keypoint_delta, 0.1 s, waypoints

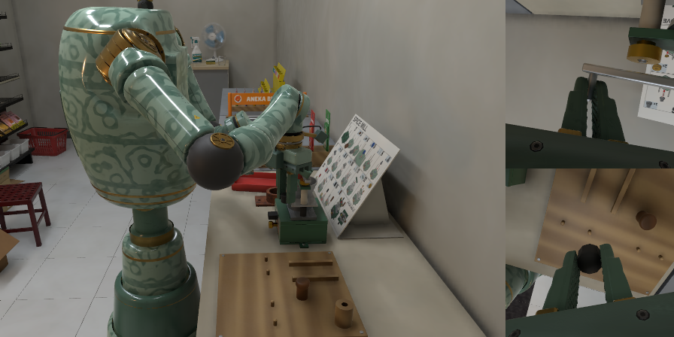R 77 401 917, 0 100 0, 59 0 -81, 22. L 138 389 1038, 82 47 -34, 38 -1 92, 7. Base. Camera 1431, 0 34 94, 100 0 0

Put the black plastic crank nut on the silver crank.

R539441508507500476492500525 L501500501497500492502500505 B500500500
